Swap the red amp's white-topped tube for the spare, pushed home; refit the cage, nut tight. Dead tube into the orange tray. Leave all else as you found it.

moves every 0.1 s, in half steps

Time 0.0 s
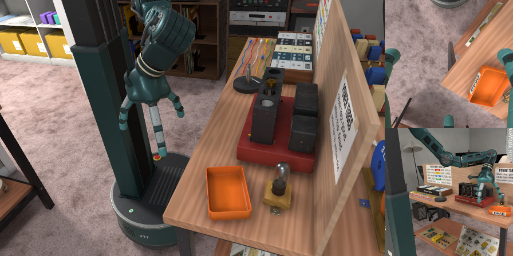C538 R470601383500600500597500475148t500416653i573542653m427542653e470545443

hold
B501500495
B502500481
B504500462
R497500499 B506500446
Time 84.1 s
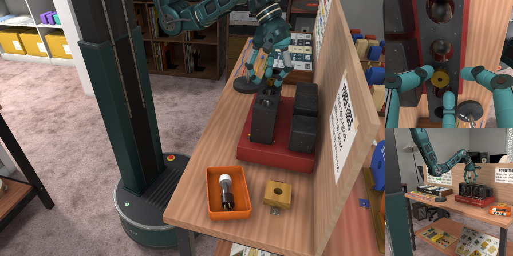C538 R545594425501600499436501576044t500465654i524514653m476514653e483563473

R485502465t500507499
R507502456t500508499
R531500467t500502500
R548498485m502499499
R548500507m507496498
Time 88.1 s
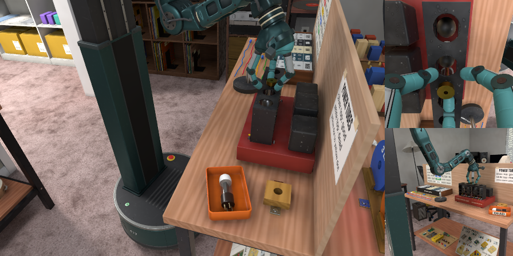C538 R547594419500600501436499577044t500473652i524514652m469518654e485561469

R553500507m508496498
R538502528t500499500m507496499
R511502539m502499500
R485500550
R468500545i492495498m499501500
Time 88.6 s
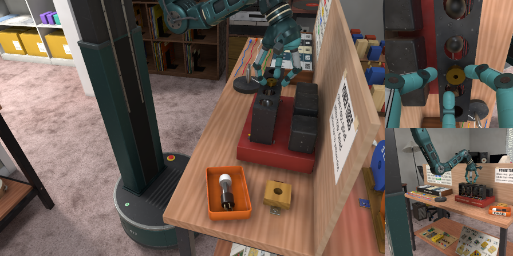C538 R550594426500600500436500577041t500472652i527516653m477514652e488561471

R460500522i493496499
R460502491i498499500
R465504461
R477504449t500507498
R501502453t500507498
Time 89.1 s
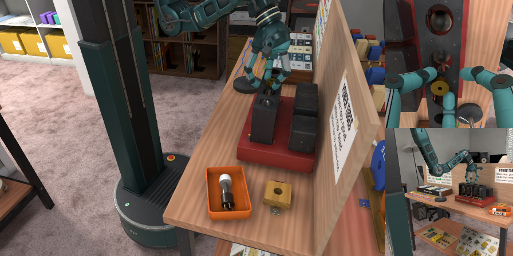C538 R544595421500600500436500577040t500472652i524514652m475514652e483563471

R528498471t500502500
R548498490t500500501
R551500508m508496498
R538502528t500499500m507496498
R511502539m502499500
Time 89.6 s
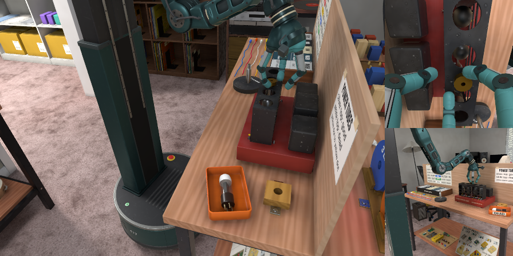C538 R553595421499600499436500577042t500472653i528516653m476514652e489560469

R485500550
R468500545i492496498m499501501
R460502522i493496498
R462502490i498499500
R465504461
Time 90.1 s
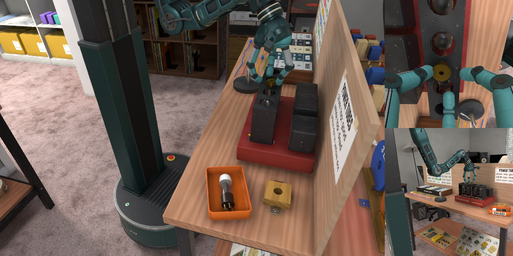C538 R546594427501600499436501577043t500466654i524514652m476514653e483563473

R475504450t500507499i501501501
R499502453t500507499
R522498478t500502500
R530498512t500499500
R524500526m507496498
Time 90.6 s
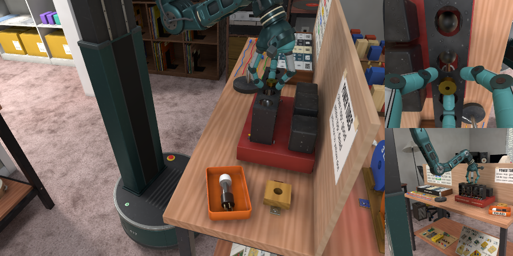C538 R547595422500600500436500577041t500472653i524514653m474515653e485561469

R511502517
Rm501499500
hold
R498498501
hold
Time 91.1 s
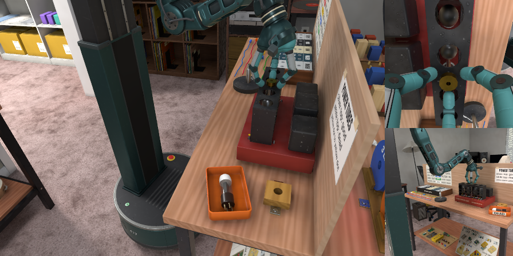C538 R548595423500600500436500577040t500472653i524514653m476514653e486562471

hold
R504502500
hold
hold
R498498501
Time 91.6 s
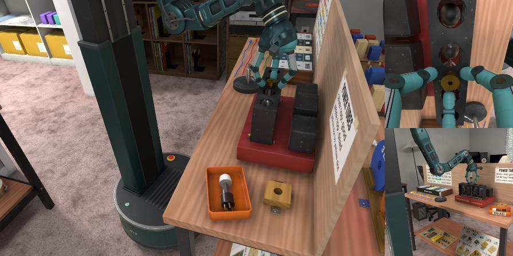C538 R548595423500600500436500577040t500472653i524514653m476514653e486561470

hold
R497500504
R486500518
R475500526
R473502504
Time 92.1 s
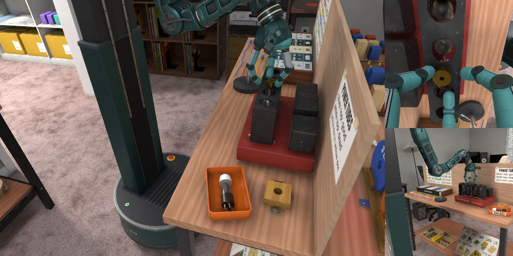C538 R546595426501600500436501577043t500466654i524514653m476514653e483563473

R479502475t500504499
R496502460t500507498
R520500459t500505499
R539500476t500501500
R548502494m504498498
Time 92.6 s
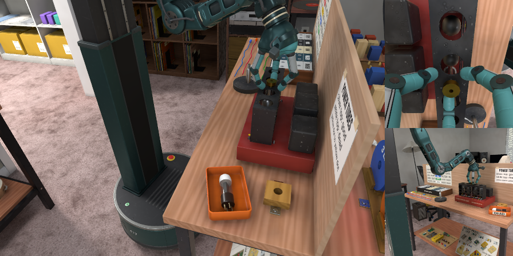C538 R549595419500600500436500577042t500472652i524514653m472516654e486561468

R543502519t500499500m506496497
R526500539m503499499
R497498548i499500499m501500500
R477500549i493496498
R464500531i490494497
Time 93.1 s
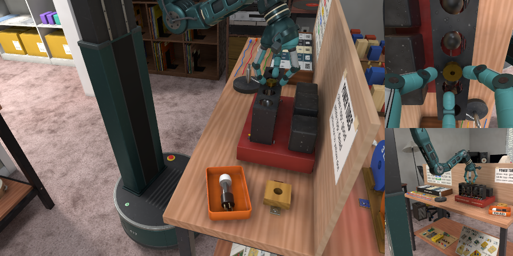C538 R550595428500600500436500577041t500472652i526515653m476514652e487561472

R458502505i495497498
R463502476i499500500
R468504453t500504499
R487504451t500508498
R515500459
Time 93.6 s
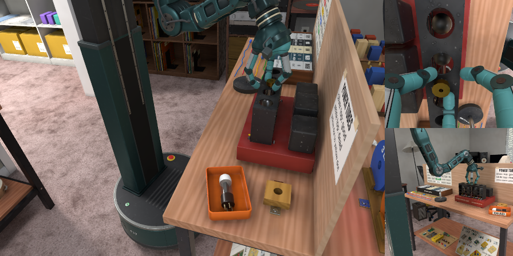C538 R544595421500600501436499577041t500472652i524514652m473516653e483562471

R539498481t500501500i501500500
R552500497
R546502517t500499500m507496498
R527502536t500499500
R496500546m501500500
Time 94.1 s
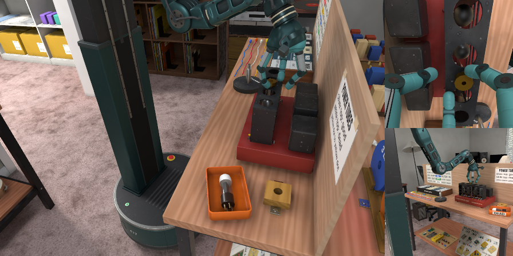C538 R553595422499600499436500577045t500472652i532518654m476514652e489560469

R476500552i493496498
R463500538i491495498
R457500512
R462502477i499499500
R470504452t500505499i501501500
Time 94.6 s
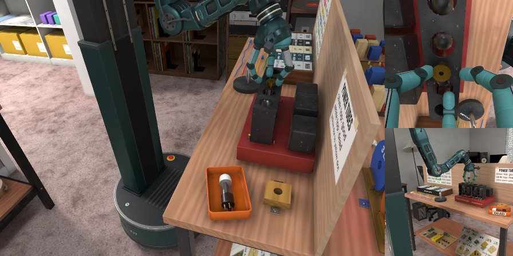C538 R546595426501600500435501576042t500466653i523513652m476514652e483563473

R485504443
R508500454t500506499
R536498478t500501500
R553498498
R552500519t500499500m508495498
